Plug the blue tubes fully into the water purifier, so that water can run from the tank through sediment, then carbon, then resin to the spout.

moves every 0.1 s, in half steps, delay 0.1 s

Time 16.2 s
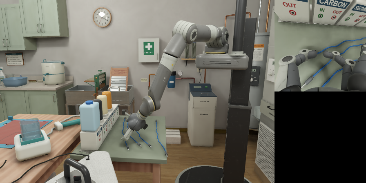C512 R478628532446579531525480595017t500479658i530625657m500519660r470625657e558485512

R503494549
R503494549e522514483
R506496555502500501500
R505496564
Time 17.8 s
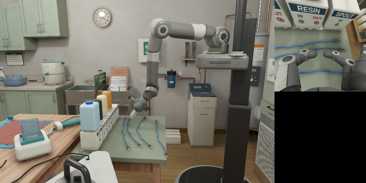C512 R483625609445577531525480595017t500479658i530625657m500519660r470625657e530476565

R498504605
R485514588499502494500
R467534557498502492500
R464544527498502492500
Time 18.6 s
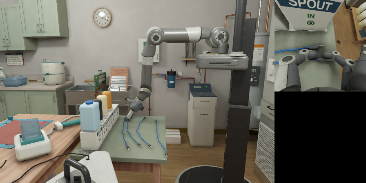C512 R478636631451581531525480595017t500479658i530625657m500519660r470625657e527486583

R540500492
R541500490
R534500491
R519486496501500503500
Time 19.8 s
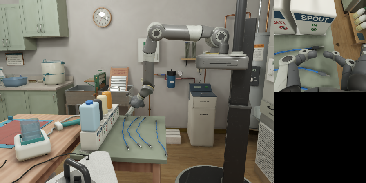C512 R473629630446578531525480595017t500479658i530625657m500519660r470625657e527483581

R467538503
R496528500501502498500
R515512498499502497500
R530502497498500496500
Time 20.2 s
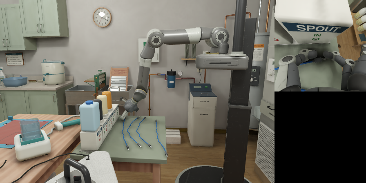C512 R467636630447578532526479594016t500479658i530625657m500519660r470625657e527489581

R543500499499500494500t500499500e500488500
R542500498499500494500e500492493
R535500496e497490498
R522502499499502497500
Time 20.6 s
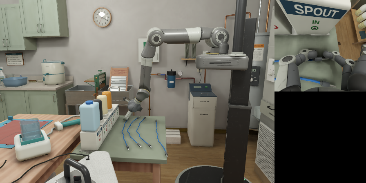C512 R476636629449581531525480595017t500479658i530625657m500519660r470625657e527486581

R509502501
hold
hold
hold
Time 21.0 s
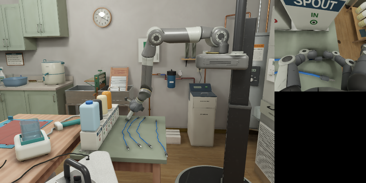C512 R478636629451581531526480594017t500479657i530625657m500519660r470625657e527486581

Rt500499501
R503492499
R508468498502502504500
R516444493504506509500
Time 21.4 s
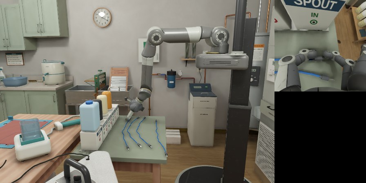C512 R478635629451581531526480594017t500478658i530625657m500519660r470625657e527485581

R528434489505516515500
R537438486504526519500t500501500
R538452484506530520500
R536468484508532517500e515504415
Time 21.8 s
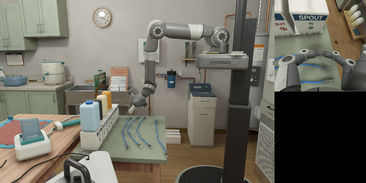C512 R484622627447575539539481590017t500478658i530625657m500519660r470625657e529475573

R534480483509532515500e520518404
R532488482509532515500e522524412
R528490485510534514500e524526420
R522492488509536512500e526524424
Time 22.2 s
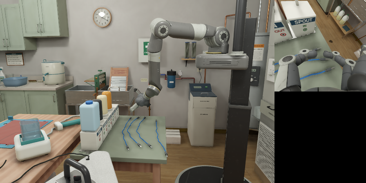C512 R491616624449566555561482577017t500479658i530625657m500519660r470625657e532477555

R516494486506536509500e524516439
R511498486504538505500e516510463
R503500488502538504500t500499500e504504490
R497502486499536502500
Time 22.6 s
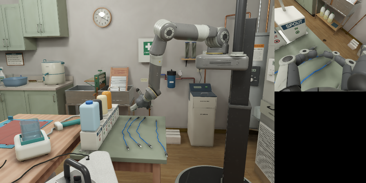C512 R496615621462560571581484556017t500479658i530625657m500519660r470625657e536480543

R490504489496536500500
R485504490494536499500
R481504493491536499500
R477506495489536498500
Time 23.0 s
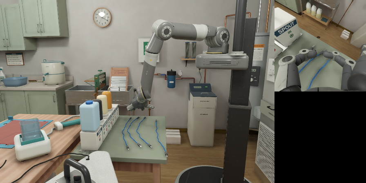C512 R494615619483561577593485532017t500478658i530625657m500519660r470625657e533479551

R473510497487534499500
R472512499486534500500
R472516499485534502500
R471522501485532502500
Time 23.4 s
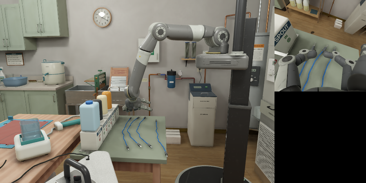C512 R489617618504568573599487507017t500478658i530625657m500519660r470625657e529481566

R471532508485532505500
R474542515487528506500
R483546520490518505500e497554573
R493540519493510503500e501544567
